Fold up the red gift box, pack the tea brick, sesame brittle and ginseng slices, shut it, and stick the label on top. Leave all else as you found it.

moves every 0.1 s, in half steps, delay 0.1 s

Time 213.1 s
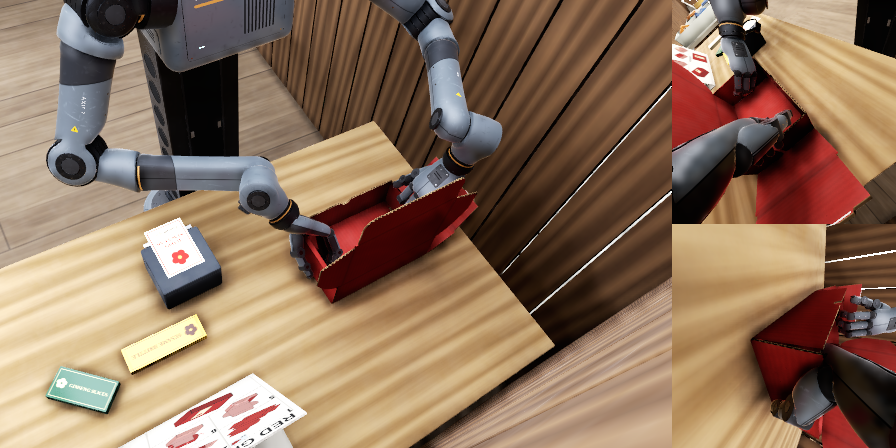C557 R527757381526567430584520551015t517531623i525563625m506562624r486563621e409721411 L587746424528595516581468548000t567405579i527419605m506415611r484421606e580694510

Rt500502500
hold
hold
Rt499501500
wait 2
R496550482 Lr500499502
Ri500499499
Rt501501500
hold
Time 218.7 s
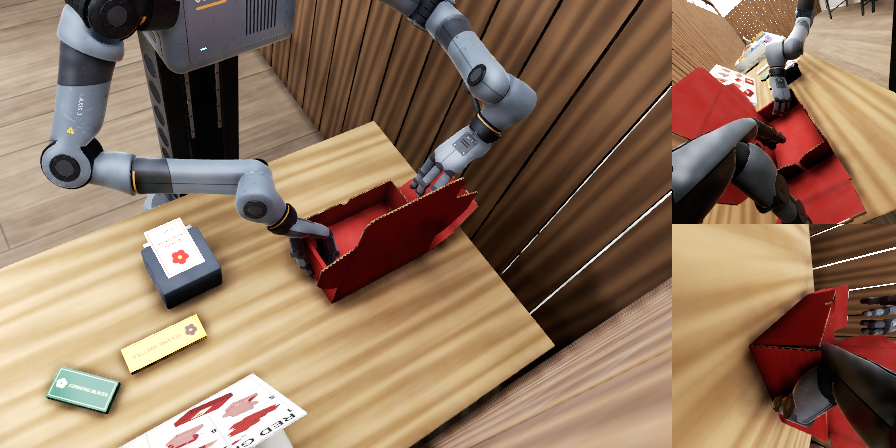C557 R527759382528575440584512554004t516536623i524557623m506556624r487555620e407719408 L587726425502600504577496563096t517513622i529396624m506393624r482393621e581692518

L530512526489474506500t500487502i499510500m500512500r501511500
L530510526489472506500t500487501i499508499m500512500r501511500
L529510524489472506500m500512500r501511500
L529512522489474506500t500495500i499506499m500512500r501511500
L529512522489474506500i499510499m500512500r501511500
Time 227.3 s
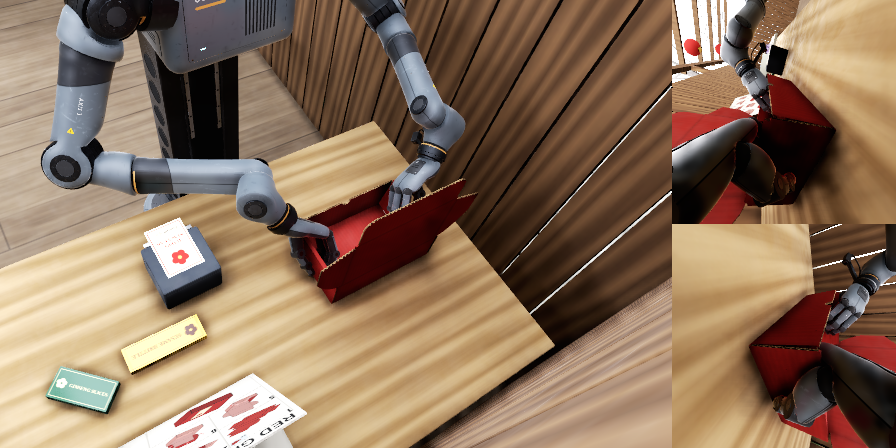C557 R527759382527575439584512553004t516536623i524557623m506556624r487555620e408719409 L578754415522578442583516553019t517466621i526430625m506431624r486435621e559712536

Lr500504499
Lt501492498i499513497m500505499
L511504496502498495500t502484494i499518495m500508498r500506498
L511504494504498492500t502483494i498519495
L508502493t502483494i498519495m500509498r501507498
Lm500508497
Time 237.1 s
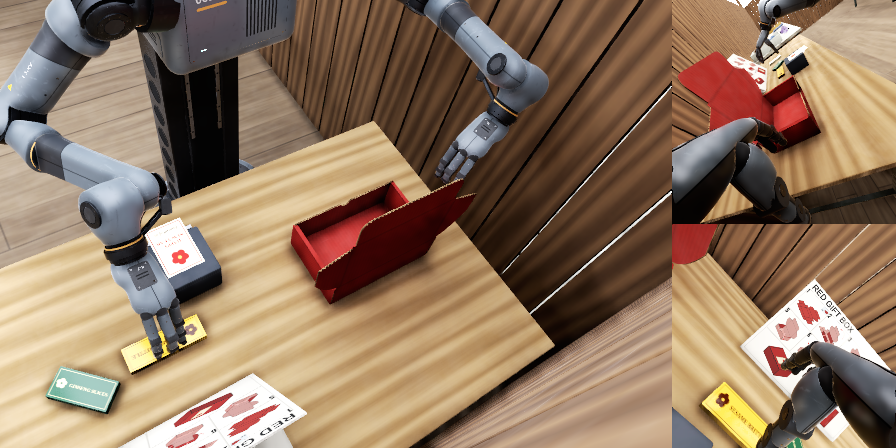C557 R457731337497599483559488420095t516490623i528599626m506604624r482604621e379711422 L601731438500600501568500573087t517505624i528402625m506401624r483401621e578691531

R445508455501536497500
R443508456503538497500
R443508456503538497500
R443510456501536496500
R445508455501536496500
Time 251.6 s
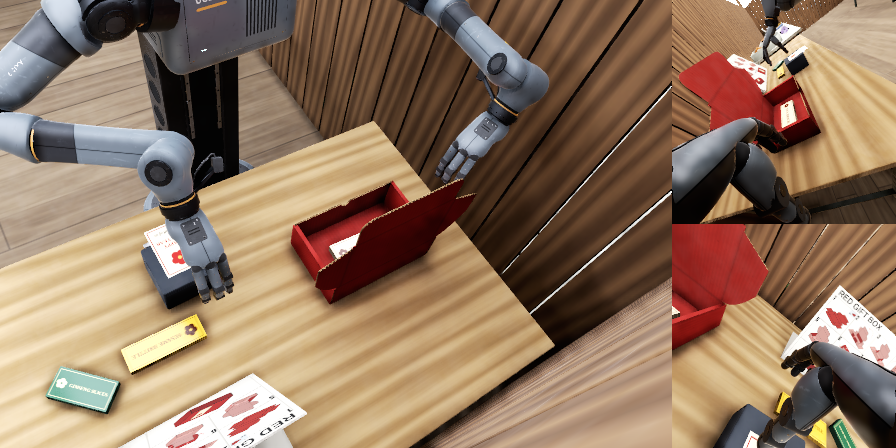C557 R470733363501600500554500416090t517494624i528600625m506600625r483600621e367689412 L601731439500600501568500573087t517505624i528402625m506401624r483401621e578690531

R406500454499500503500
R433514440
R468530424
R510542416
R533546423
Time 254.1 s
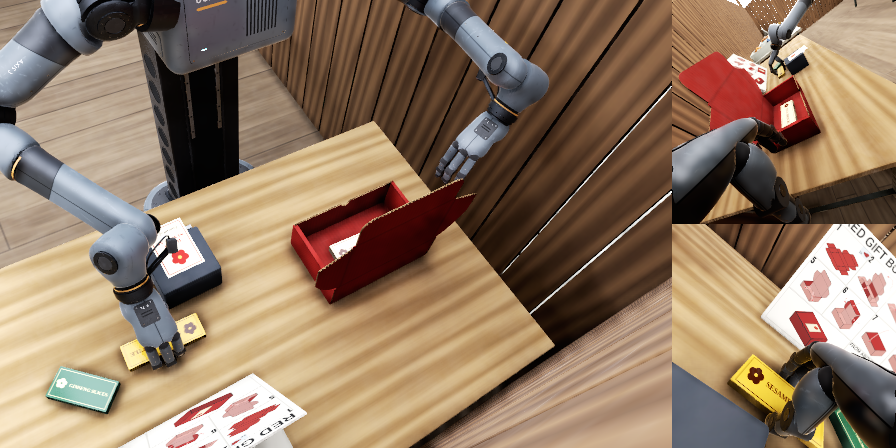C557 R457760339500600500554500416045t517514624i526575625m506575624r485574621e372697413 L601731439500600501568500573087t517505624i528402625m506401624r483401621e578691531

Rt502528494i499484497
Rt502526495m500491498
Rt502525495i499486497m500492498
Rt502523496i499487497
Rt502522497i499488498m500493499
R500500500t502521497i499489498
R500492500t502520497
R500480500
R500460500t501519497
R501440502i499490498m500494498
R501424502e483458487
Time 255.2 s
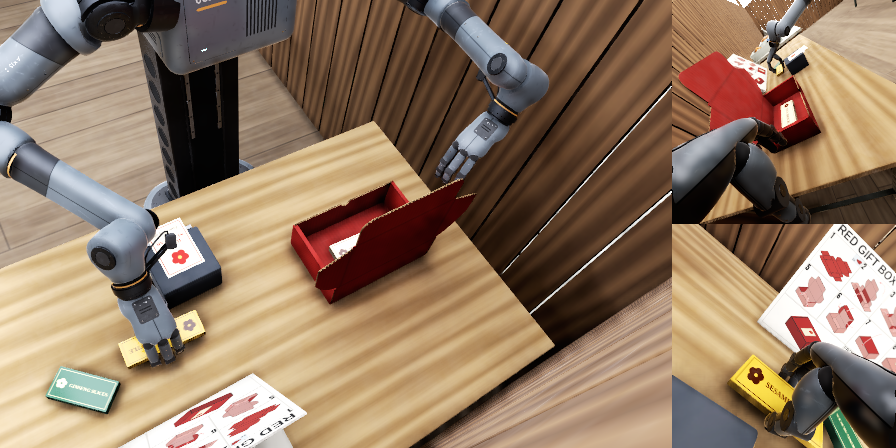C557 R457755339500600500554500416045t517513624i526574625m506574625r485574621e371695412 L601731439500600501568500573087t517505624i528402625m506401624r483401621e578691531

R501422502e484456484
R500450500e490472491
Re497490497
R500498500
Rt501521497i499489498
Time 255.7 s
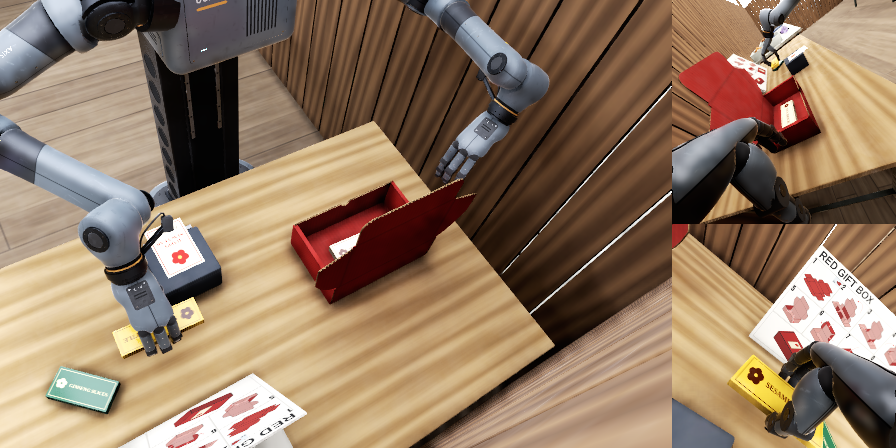C557 R457742339500600500554500416045t517513624i526574625m506574625r485574621e368687410 L601731439500600501568500573087t517505624i528402625m506401624r483401621e578691531

R506498504
R532492527
R562486553
R578484567
R578484568
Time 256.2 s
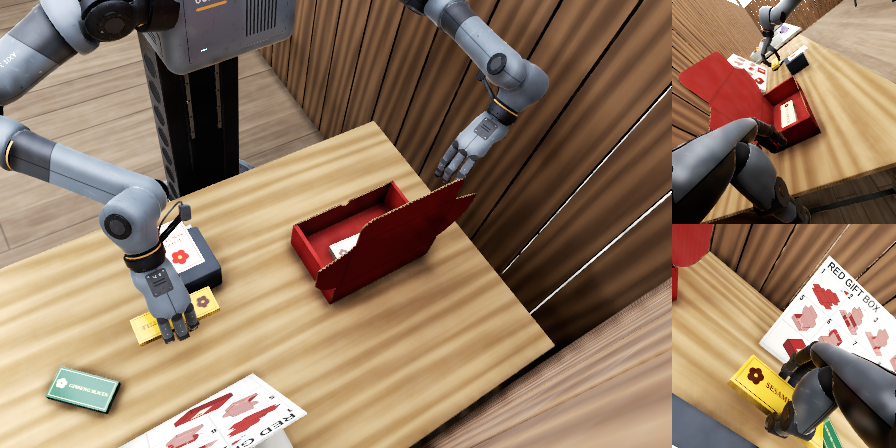C557 R466740346500600500554500416045t517513624i526574625m506574625r485574621e371690409 L601731439500600501568500573087t517505624i528402625m506401624r483401621e578691531

R578484567
R578484567t502520497m500493498
R578486568501500497500
R578486568
R578484567
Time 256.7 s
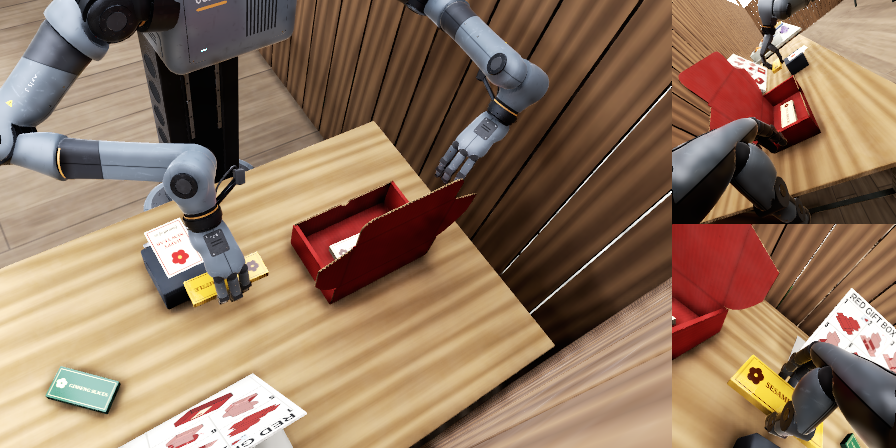C557 R487736365500600500554500416045t517513624i526574625m506574625r485574621e383701404 L601731439500600501568500573087t517505624i528402625m506401624r483401621e578691531

R578484567e578534474
R578484567e585530475
R578484568e591530482
R578486567e594526489
R578486568e597522494
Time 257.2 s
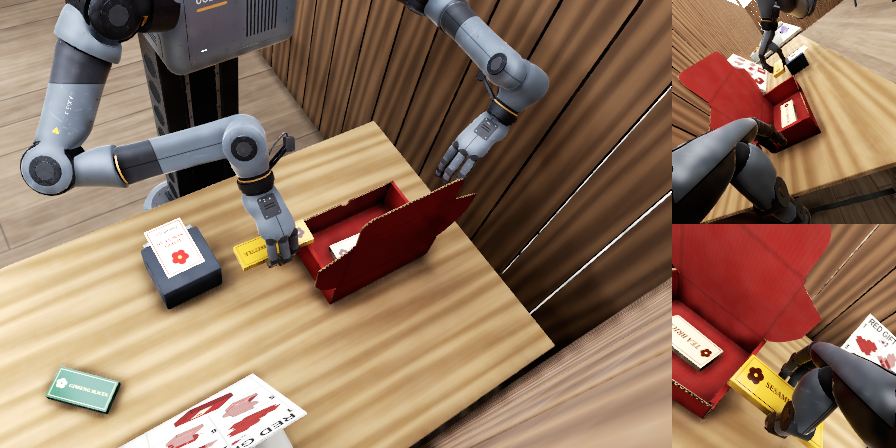C557 R510732385500600500554500416045t517513624i526574625m506574625r485574621e409712398 L601731439500600501568500573087t517505624i528402625m506401624r483401621e578691531

R578484567e599516498
R578484568e601512504
R578484567e600508508
R578484567e597502513
R579486564e597496518
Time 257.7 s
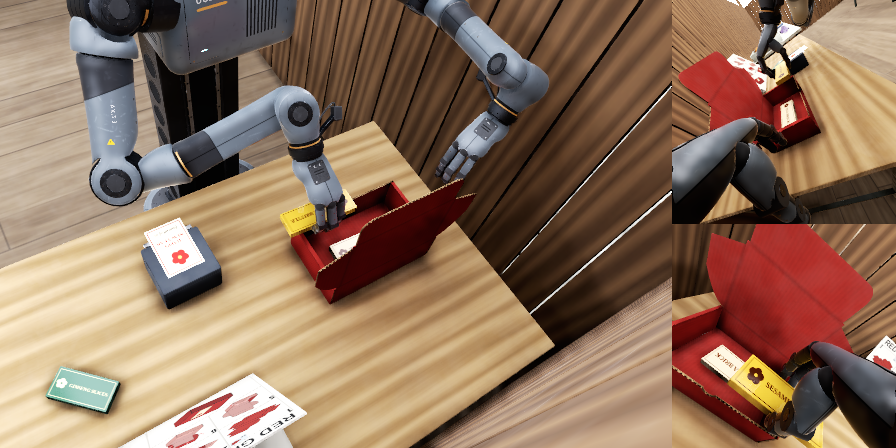C557 R530728403500600499554500416045t517513624i526574625m506574625r485574621e436715399 L601731439500600501568500573087t517505624i528402625m506401624r483401621e578691531

R580492555502500499500e589490520
R577510514
R568532470
R553556446
R538572443
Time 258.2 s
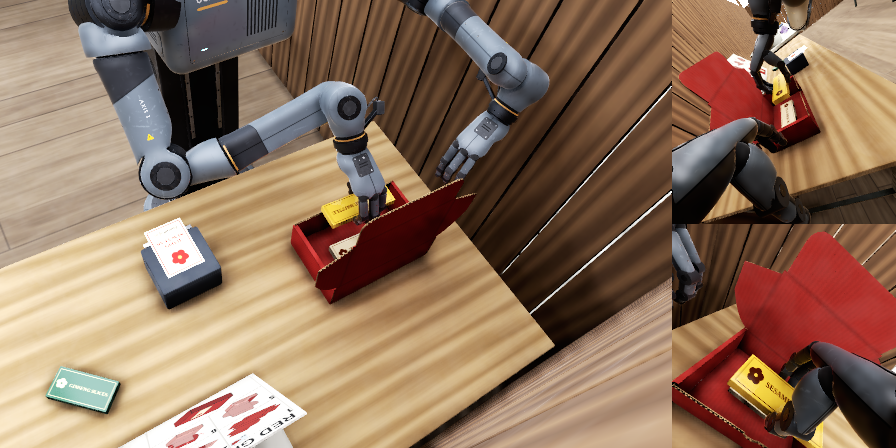C557 R548731406499600500554500416045t517513624i526574625m506574625r485573621e451712402 L601731439500600501568500574087t517505624i528402625m506401624r483401621e578691531

R519586462
R505594484e481512506
R499576496e483512506
R497550497
R497530497
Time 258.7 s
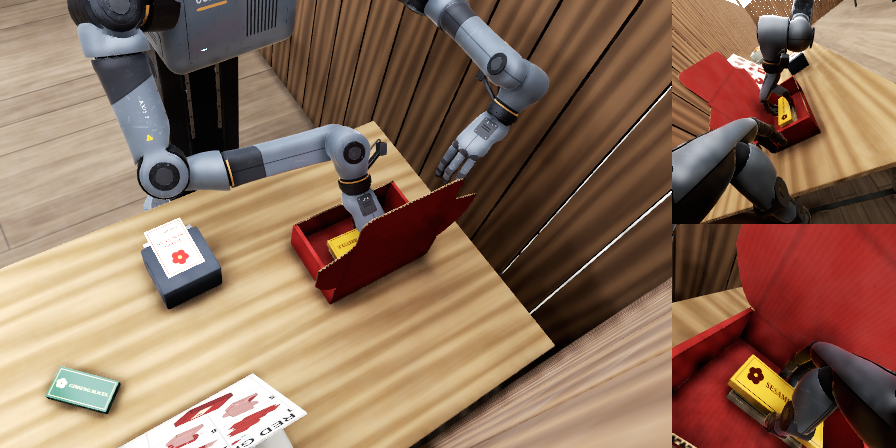C557 R552753399500600500554500416045t517513624i526574625m506574625r485573621e449714404 L601731439500600501568500573087t517505624i528402625m506401624r483401621e578691531

R497520499
hold
hold
hold
Rt500516498i500492499m500495499r500498500
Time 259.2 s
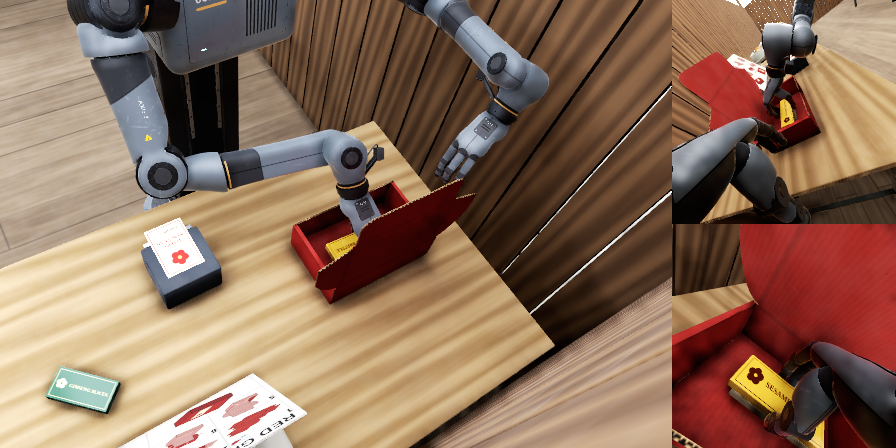C557 R552755399501600500554500416045t517513624i526574625m506574624r485573621e449715404 L601731439500600500568500573087t517505624i528402625m506401624r483401621e578691531

Rt500505500i500497500m500498500r500499500
Rt500499500i500501500m500501500r500501500
Rt500499500i500501500m500501500r500502500
Rt500499500i500502500m500502500r500502500
R499494498t500498500i500502500m500503500r500503500
R499458498t500495500i501507500m500508500r499507500
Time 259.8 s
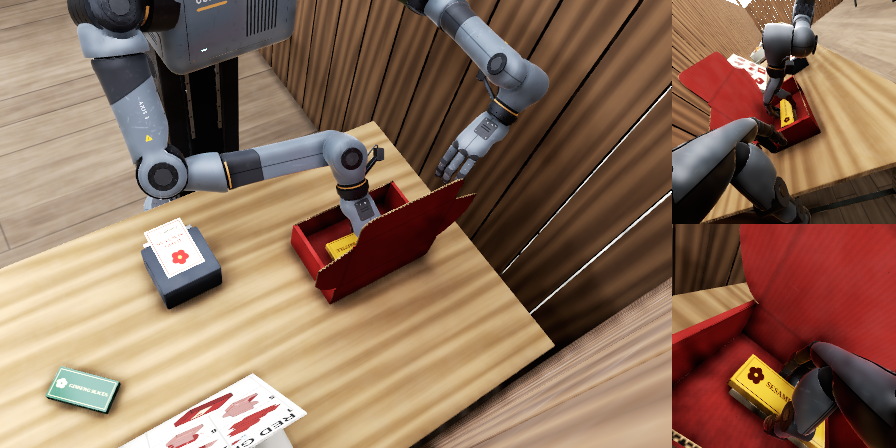C557 R552755399500600500554500416049t517510624i526577625m506575624r485575621e449715404 L601731439500600501568500573087t517505624i528402625m506401624r483401621e578691531

R497418497t500491500i501512500m500513500r499513500
R479404494500502500500t500488500i501516500m500516500r499515500e499484479
R455416486500506500500t500487500i502516500m500517500r498518500
R430444473498510501500t500488499i501514500m500514500r499515500
R407474464501514502500t500494499
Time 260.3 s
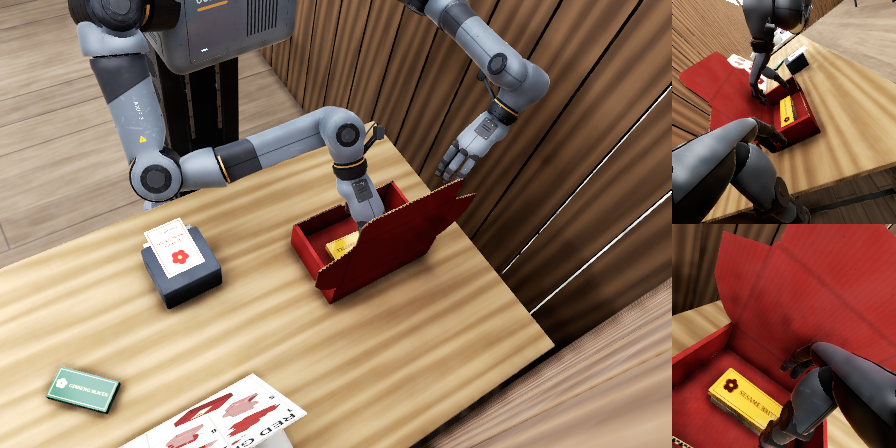C557 R546735397501600500551499414085t517495624i528597625m506597625r483596622e448712400 L601731439500600501568500574087t517505624i528402625m506401624r483401621e578691531

R398490461501514502500
R396492462501514502500e413506492
R396492462499516503500e411500494
R398492461499516503500e411500501
R396492462501516502500e409498506
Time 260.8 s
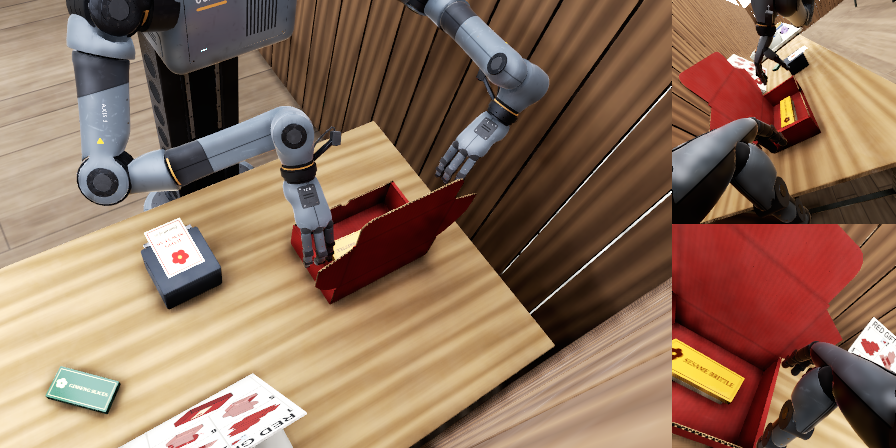C557 R519732386501600500539499408095t517491623i529602624m506602625r482603621e426715398 L601731439500600501568500573087t517505624i528402625m506401624r483401621e578691531

R396492462501514502500e408492510
R396492462501514502500e406486515
R399492463498516501500
R398492461498516501500
R401494458501514502500
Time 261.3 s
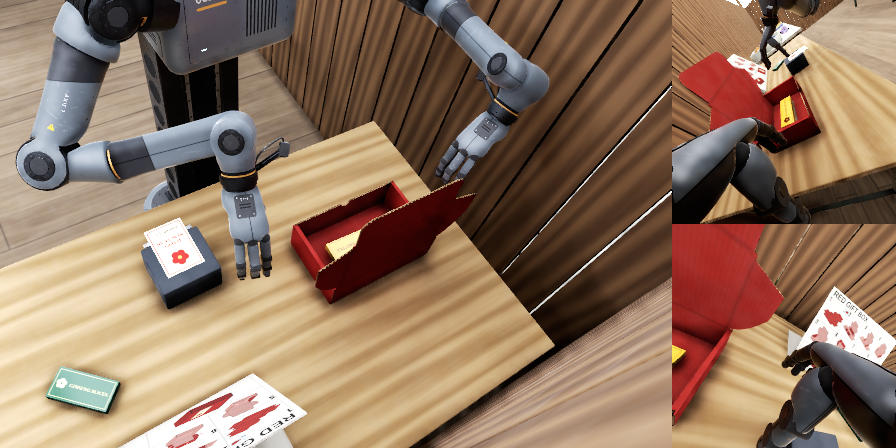C557 R492730376501600500526499403095t517491623i529602624m506602625r482603621e401712402 L601731439500600501568500573087t517505624i528402625m506401624r483401621e578691531

R408502447501514502500
R415508436499516503500e431470526
R420514428498516501500e445470523
R423516423500516500500e455476524
R425516422500516500500e465480520
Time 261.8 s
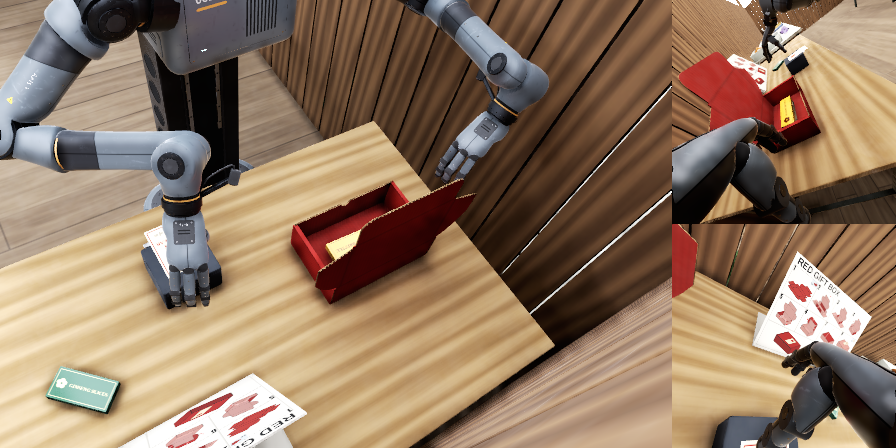C557 R467732357501600500511500401095t517491623i529602624m506602625r482603621e379704411 L601731439500600501568500573087t517505624i528402625m506401624r483401621e578691531

R427516421498514501500
R427518423498514501500
R425518424498516501500
R425518422498516501500
R427518421498514501500e490486497
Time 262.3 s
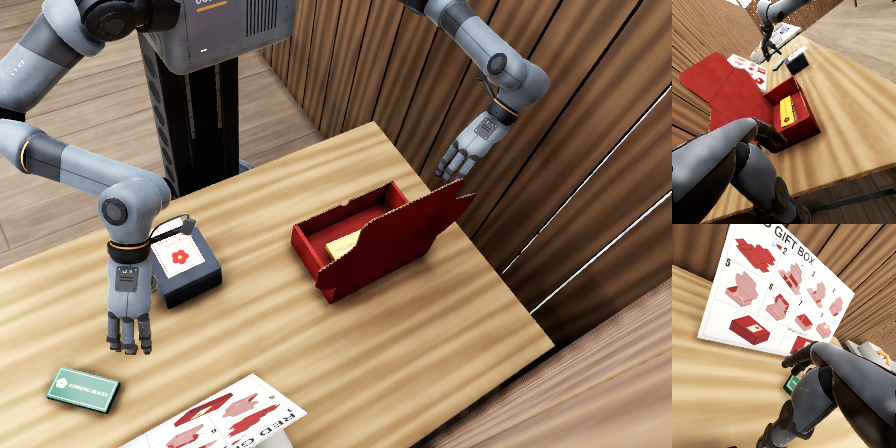C557 R447737336500600500497500400095t517491623i529602624m506602625r482603621e374701414 L601731439500600500568500573087t517505624i528402625m506401624r483401621e578691531

R427516421498514501500
R425516422500516500500
R427516423500516500500
R431516428498514501500
R457510455498508501500
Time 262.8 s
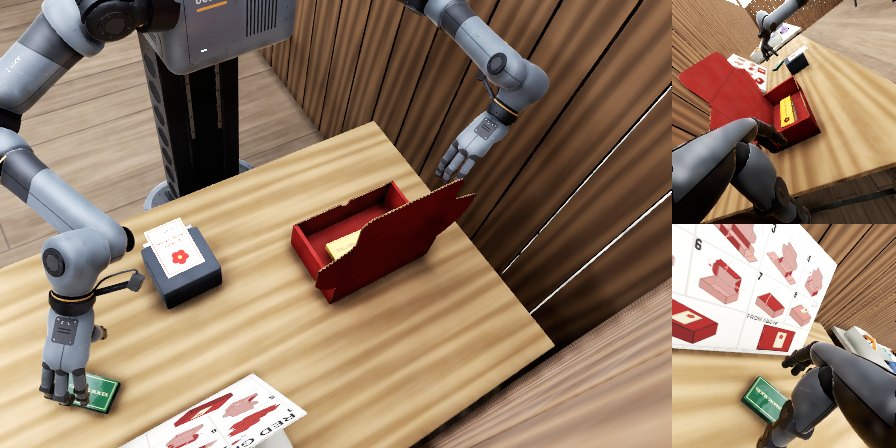C557 R429741317500600501485501401095t517491623i529602624m506602625r482603621e374699412 L601731439500600501568500573087t517505624i528402625m506401624r483401621e578691531

R484504484
hold
hold
hold
hold
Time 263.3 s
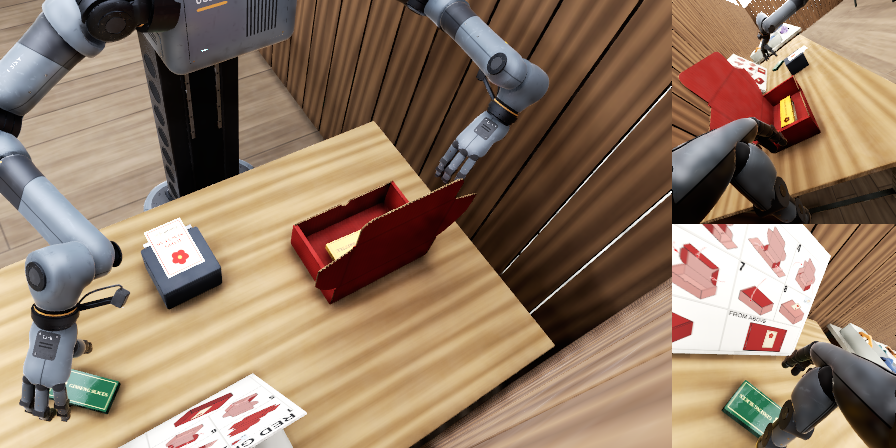C557 R426742313500600500483500402095t517491623i529602624m506602625r482603621e375699411 L601731439500600501568500573087t517505624i528402625m506401624r483401621e578691531

R504530505500502500500t500508501i499493500m500495500r500496500
R506558511t500514501i499488500m500489500r501490500e508516510
R505574509t500513500i499488500m500488500r501489500e510518509
R501570504t500509500i499489500m500488500r501489500
R501552502t500510500i499488500m500488500r501489500
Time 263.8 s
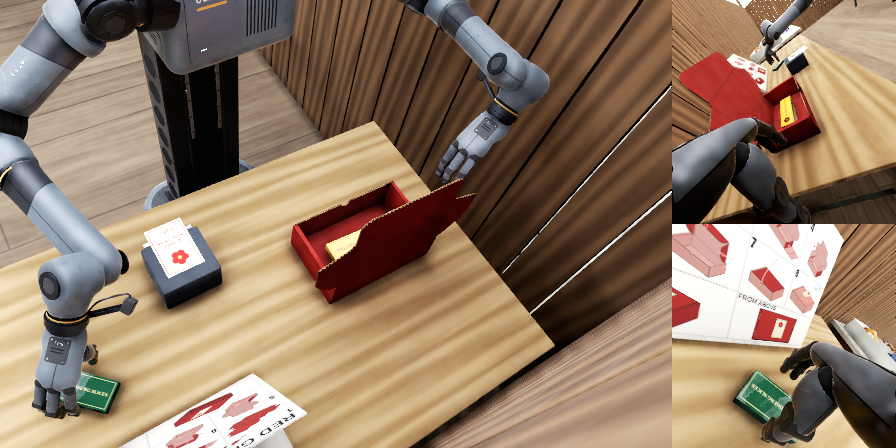C557 R426756315500600500482500402067t517506624i527588625m506589625r483591621e377702412 L601731439500600501568500573087t517505624i528402625m506401624r483401621e578691531

R501530502t500513500i499488500m500488500r501489500
R500516500t500501500i500501500m500501500
R500510500t501507499i500497500m500500499r500495500
Rt501519497i499491499m500497499r500497499
Rt502529495i499484498m500492499r500495499
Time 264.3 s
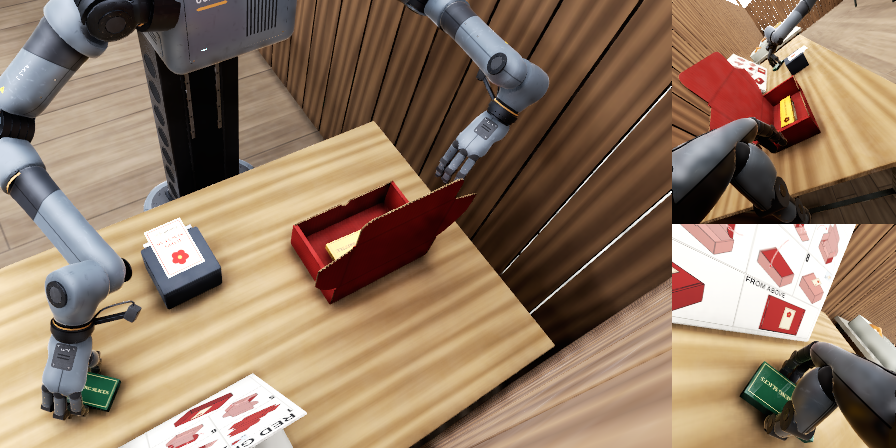C557 R427760315500600500482500402053t517512624i527581625m506583624r484581621e378704413 L601731439500600501568500573087t517505624i528402625m506401624r483401621e578691531

hold
Rt502529494i499482497m500491499
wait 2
Rt502528494
hold
Rt502526495i499484498
hold
Rt502525495i499485498m500493499
R498498501
R498492501t501524495
R500480500
R502460499
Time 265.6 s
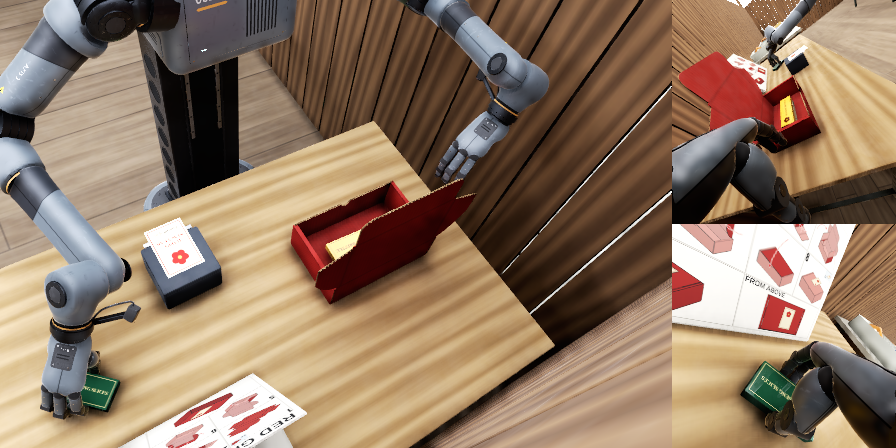C557 R426760315500600500482500402050t517514624i527580625m506581624r484580621e378704413 L601731439500600501568500573087t517505624i528402625m506401624r483401621e578691531

R502440499i499486498
R501426502t502523496
R501422502
R501450502501500502500
R500482500
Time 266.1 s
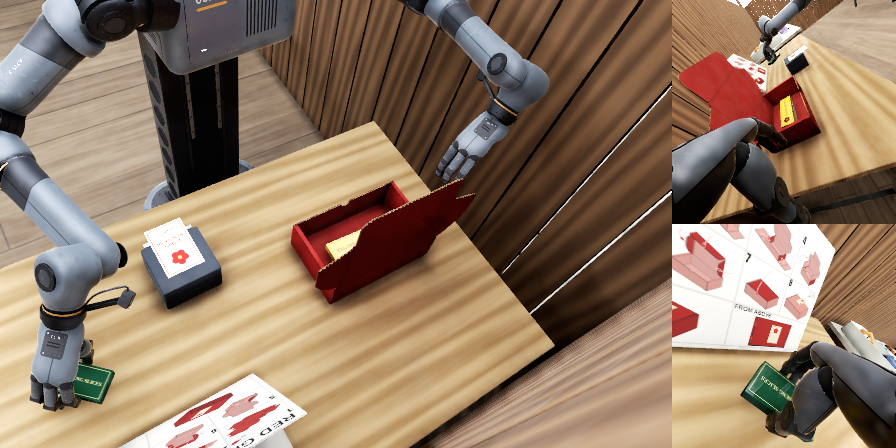C557 R427743315500600500482500402050t517514624i527580625m506581624r484580621e375699411 L601731439500600501568500573087t517505624i528402625m506401624r483401621e578691531

hold
hold
R535490522500496500500e499496496
R572478545500490500500
R591472556500486500500
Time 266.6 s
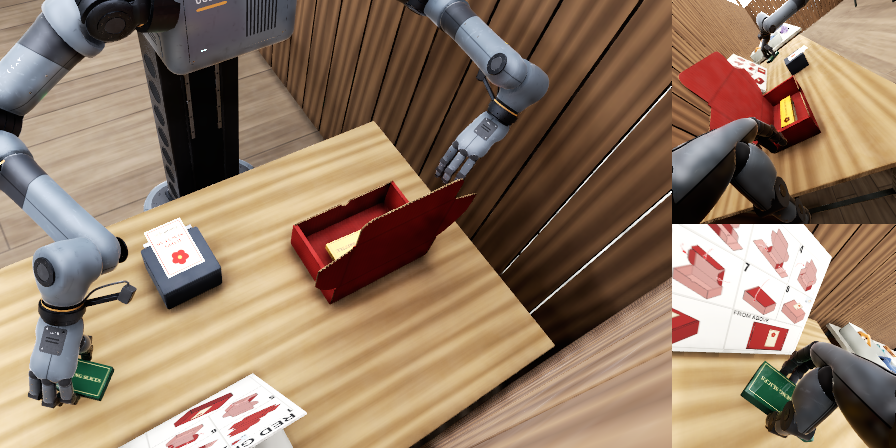C557 R431741318500600500484500401050t517514624i527580625m506581624r484580621e375699410 L601731438500600501568500573087t517505624i528402625m506401624r483401621e578691531

R589474556500486500500
R588476554502486499500
R586476553502488499500
R585478556502488499500e526508478
R584482560500486500500
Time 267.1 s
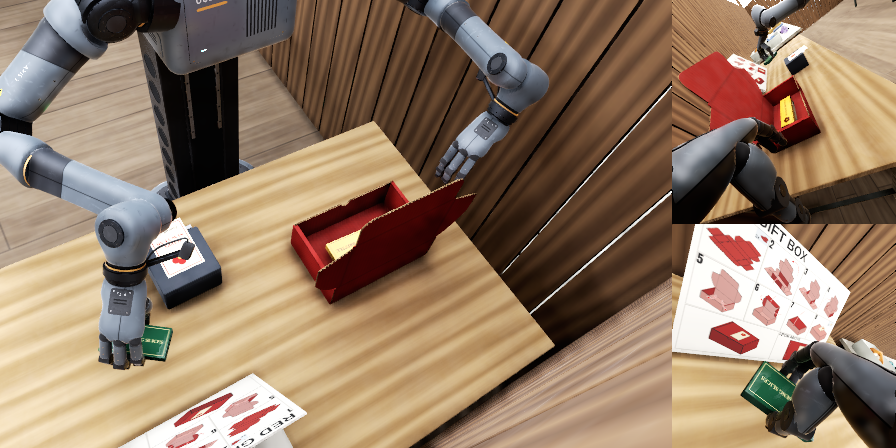C557 R453734331500600500495500400050t517514624i527580625m506581624r484580621e380702408 L601731439500600501568500573087t517505624i528402625m506401624r483401621e578691531

R581488565500486500500
R579492570502486499500
R579494570502488499500
R576494569500488500500
R576494569500486500500e547516482
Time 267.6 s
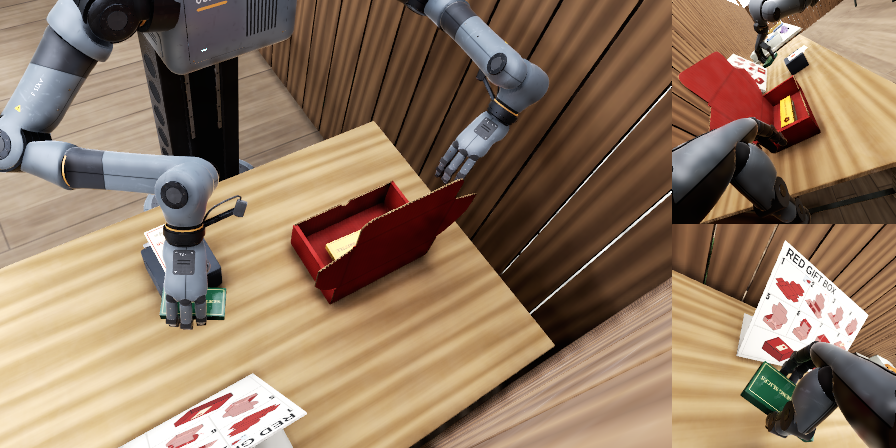C557 R476731351499600500508500400050t517514624i527580625m506581624r484580621e392707402 L601731439500600501568500573087t517505624i528402625m506401624r483401621e578691531

R577494571502486499500e550516481
R577494571502488499500e558518484
R579494570502488499500e565520486
R579494570502486499500e568518489
R577496571502486499500e571516491
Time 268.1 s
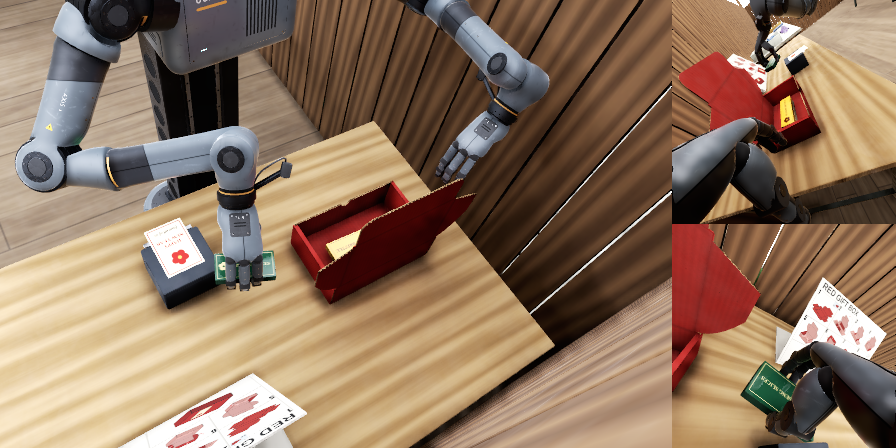C557 R495729368499600500519500402050t517514624i527580625m506581624r484580621e404711399 L601731439500600501568500573087t517505624i528402625m506401624r483401621e578690531

R576494569502488499500
R576494569500488500500
R577494571500486500500
R577494571501486497500
R577494571501486497500e578500507
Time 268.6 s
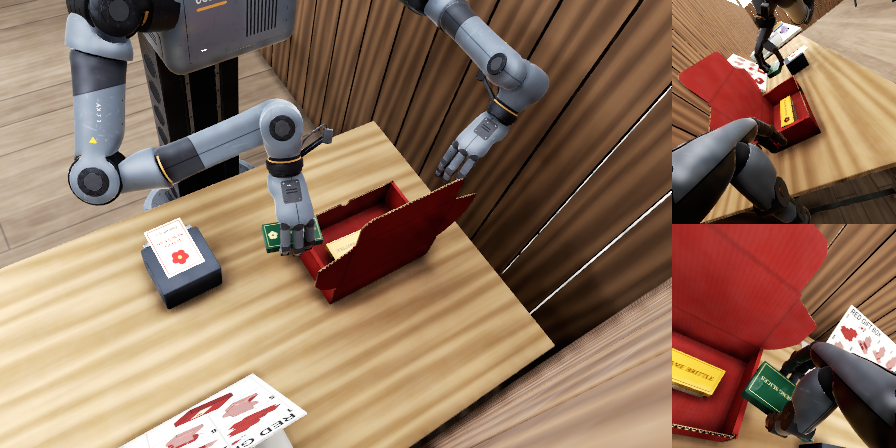C557 R516728387499600499531500405050t517514624i527580625m506581624r484580621e425715398 L601731439500600501568500573087t517505624i528402625m506401624r483401621e578691531

R577494571502486499500e581494508
R577494571502488499500e583492514
R578496567502488499500
R579508541500484500500
R578524507499482498500
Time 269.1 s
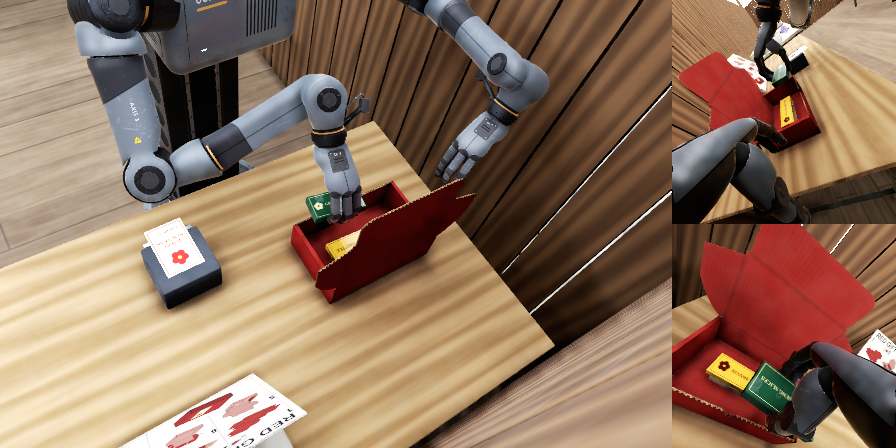C557 R539726408499600500543500410050t517514624i527580625m506581624r484580621e450713402 L601731439500600501568500573087t517505624i528402625m506401624r483401621e578691531

R567540467501484497500
R548554441501488497500
R529574448499492498500
R513588470e482506498
R502574487
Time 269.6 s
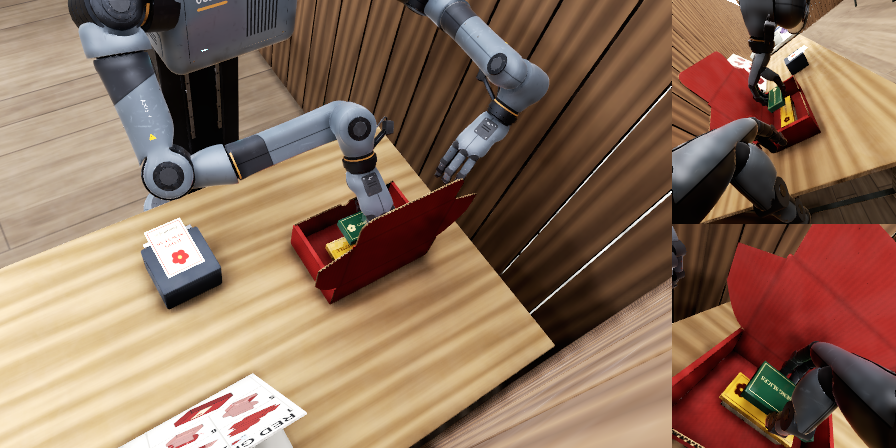C557 R552739400499600500553500415050t517514624i527580625m506581624r484580621e453711401 L601731438500600501568500573087t517505624i528402625m506401624r483401621e578691531

R498548494
R497530499
R497520499
hold
hold
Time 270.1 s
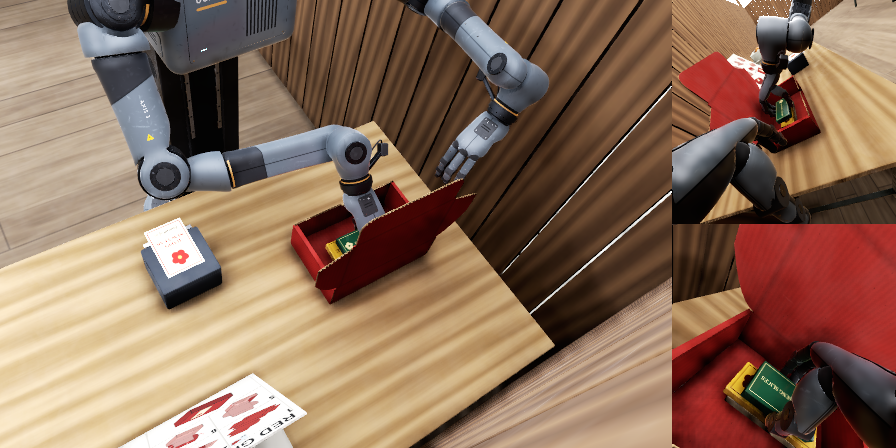C557 R553751399500600499553499415050t517514624i527580625m506580624r484580621e450712402 L601730439500600500568500573087t517505624i528402625m506401624r483401621e578691531

hold
Rt502518498i499490499m500494499r500497500
Rt501506500i500497500m500498500r500499500
R497508499t500499500i500501500m500501500r500501500
Rt500499500i500501500m500502500r500502500
R497506499t500499500i500502500m500502500r500502500
R499496498t500499500i500502500m500502500r500503500
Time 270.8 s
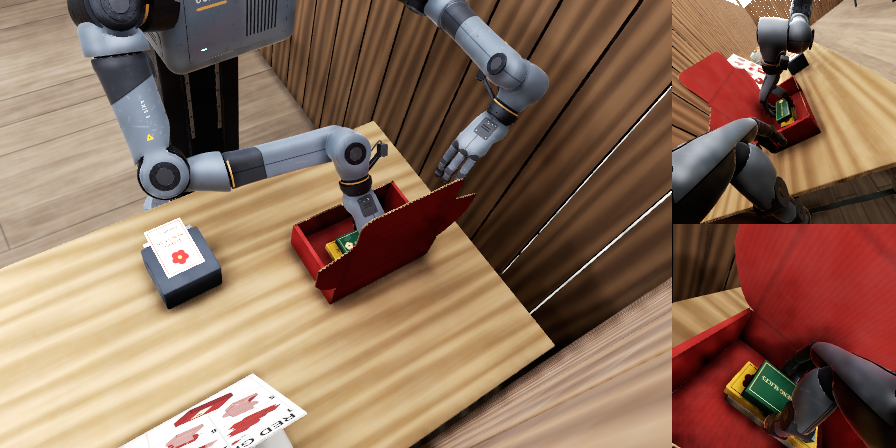C557 R553751399500600500553500415054t517511624i527582625m506582624r484581621e450713402 L601731439500600501568500573087t517505624i528402625m506401624r483401621e578691531

R500470500t500494500i501505500m500505500r500505500
R500440500
R500426500t500497500i500502500m500502500r500502500
R500430500
R500456500e511486488
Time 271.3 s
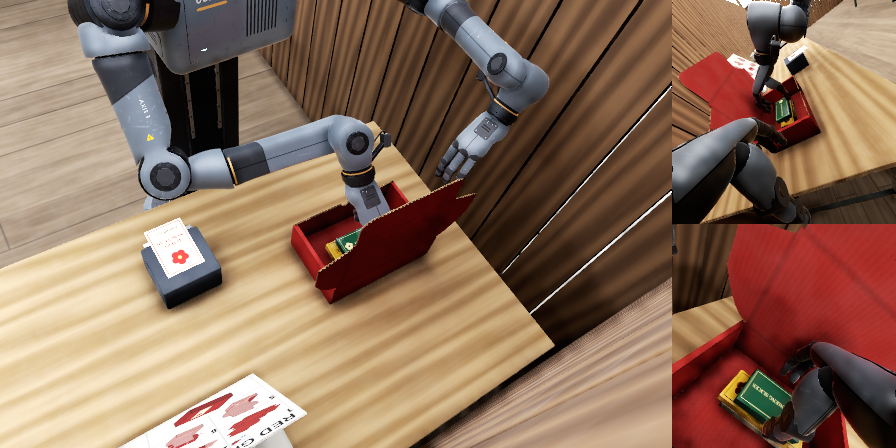C557 R553739399500600500553500415064t517506624i527587625m506587624r484586621e452710400 L601731439500600501568500573087t517505624i528402625m506401624r483401621e578691531

R500484500
hold
hold
R492492503500486500500t500505500i499495500m500494500r501494500 L498496488490510495500t500494500i499506500m500506500r501506500
R486482503500474500500t500510500i499489500m500489500r501489500 L497492478478522493500t500488500i499511500m500512500r501511500
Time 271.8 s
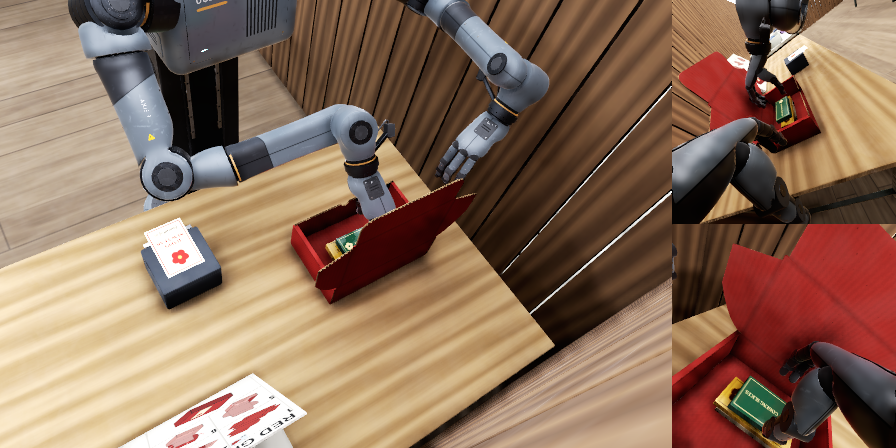C557 R553736399500600500554500416063t517507624i527586625m506586624r484586621e452709399 L601731438500600500568500573087t517505624i528402625m506401624r483402621e578691531

R482478502500468500500t500511500i499488500m500488500r501488500 L495490472476526491500t500488500i499512500m500512500r501512500
R482478504500468500500t500510500i500495500m500495500r500495500 L497490472476526491500t500497500i500502500m500501500r501506500
R482480504500468500500t500503500i500495500m500496500r500496500 L497490473474526492500t500488500i500507500m500504500r500504500
R484480503500468500500t500503500 L497492473473526490500t500499500i500501500m500501500
R484482503502468499500t500501500i500498500m500499500 L497492473473526490500t500491500i500506500m500504500
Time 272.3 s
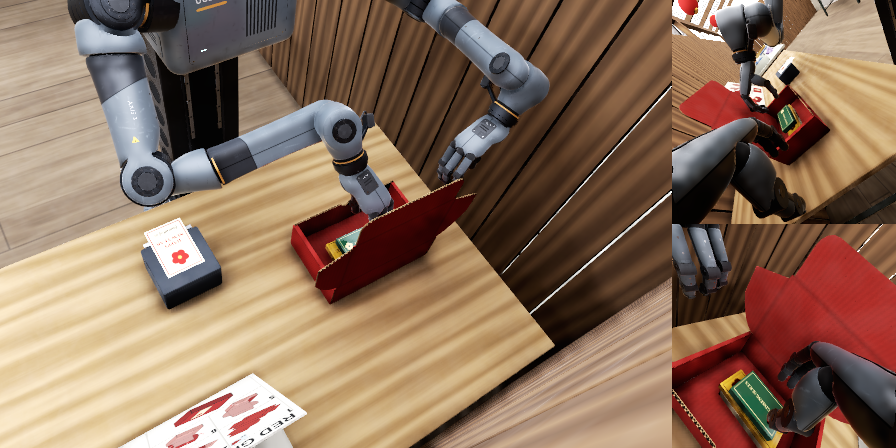C557 R549731399500600499574500433039t517519624i526575625m506575625r485575621e445708394 L600728431505598479583508556064t517493624i527413625m506411624r484414621e577694528

R484486503502468499500t501508498i500495499m500497499 L497492472476526491500t500502500i500499500m500502500
R488492502500470500500t500502500i500499500m500499500 L497492472476526491500i500499500
R490498501500470500500i500501500 L499492473476524491500i500499500
R492504501500468500500 L499492473474524492500
R496512501500468500500t500499500 L499492473474526492500
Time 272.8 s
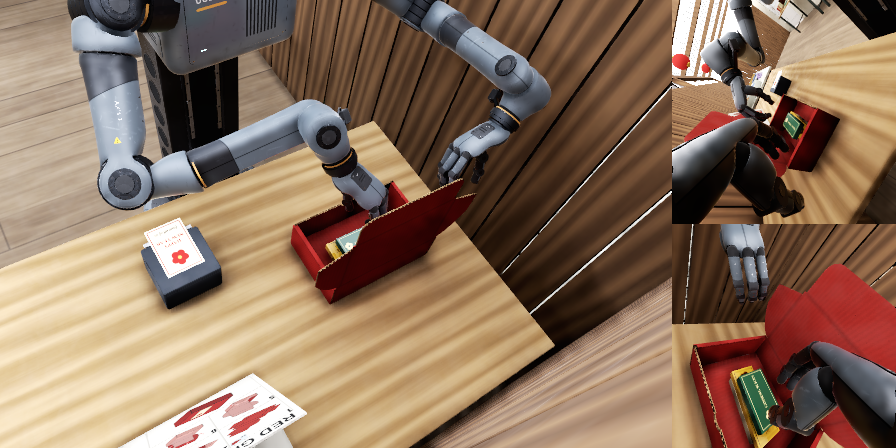C557 R545728400500600500590500457033t517522624i526571625m506572624r485573621e438706390 L600726423506589455594510533058t517490624i527415625m506415624r484415621e577697523

R498518501502470499500 L499492473475526489500
R497524499503470501500 L499492473475526489500
R499524498500468500500 L497494473476526491500
R502528495500470500500 L499494471476526491500
R506546487500480500500 L499494471476526491500
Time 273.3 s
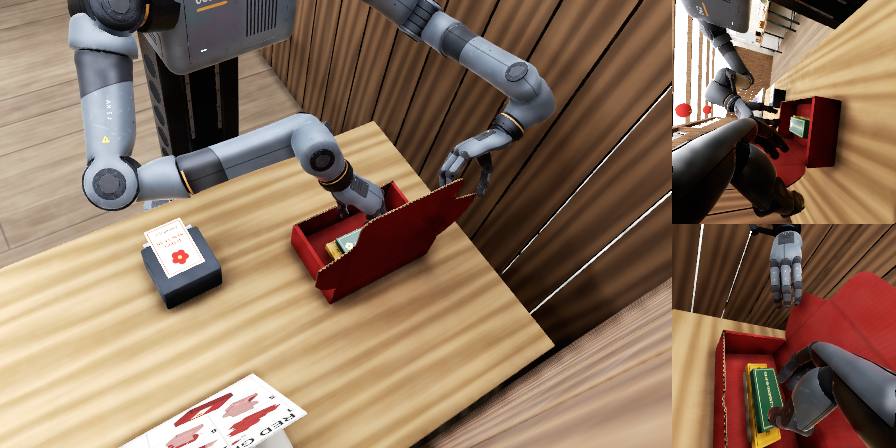C557 R545733400500600500599500489035t517521624i526573625m506572624r485573621e433703387 L599723414499574433600506504059t517491624i527416625m506415624r484415621e577699515

R508560480500490500500e496502501 L500494475476522491500
R506544485 L501496483485514494500
hold
R500500500
hold
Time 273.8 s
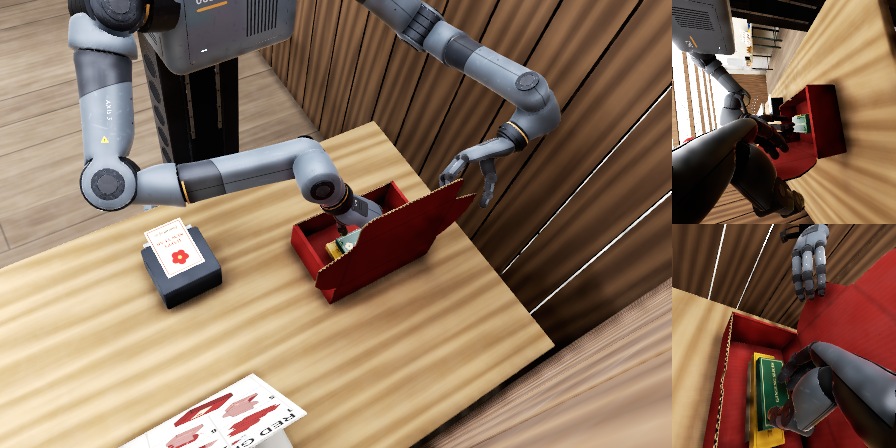C557 R546743397500600500600500496035t517521624i526573625m506572624r485573621e432704388 L599722409492565424600500490059t517491624i527416625m506415624r484415621e577700511

hold
L500500500
R500508500
R498524501
R498534501
